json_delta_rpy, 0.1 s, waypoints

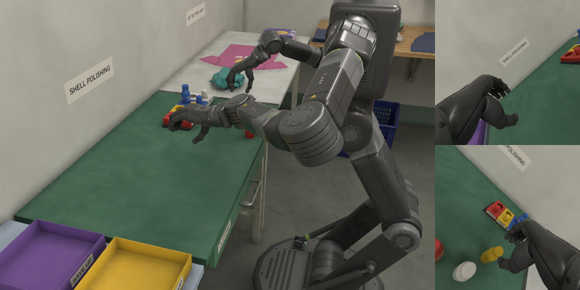R 399 -253 920, 6 1 -100, 99 13 6, 44, tips 15 18 124, 21 76 126, 4 76 125, -12 77 122, -27 79 109. L 424 256 982, 47 -12 -87, -84 22 -49, 51, tips 15 -14 124, 21 -80 126, 4 -79 126, -12 -80 121, -28 -82 109. Base. Camera 11 1246 1553, 27 -83 -50, -95 -30 -1

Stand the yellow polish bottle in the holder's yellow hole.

{"right": {"position": {"x": 0.0, "y": 0.0, "z": -20.0}, "rotation": {"roll": 0.0, "pitch": 0.1, "yaw": 0.0}, "thumb": {"thumb_x": -0.7, "thumb_y": 0.8, "thumb_z": 0.0}, "index": {"index_x": 0.0, "index_y": 0.5, "index_z": 0.0}, "middle": {"middle_x": 0.0, "middle_y": -0.9, "middle_z": -0.1}, "ring": {"ring_x": 0.0, "ring_y": 0.1, "ring_z": 0.0}, "little": {"little_x": -0.1, "little_y": -0.3, "little_z": -0.2}}, "left": {"position": {"x": 0.8, "y": -0.1, "z": -0.4}, "thumb": {"thumb_x": 0.1, "thumb_y": 0.7, "thumb_z": -0.1}, "index": {"index_x": 0.0, "index_y": 0.2, "index_z": 0.0}, "middle": {"middle_x": 0.0, "middle_y": -0.5, "middle_z": 0.1}, "ring": {"ring_x": 0.0, "ring_y": -0.7, "ring_z": 0.0}, "little": {"little_x": 0.3, "little_y": 0.0, "little_z": 0.3}}}
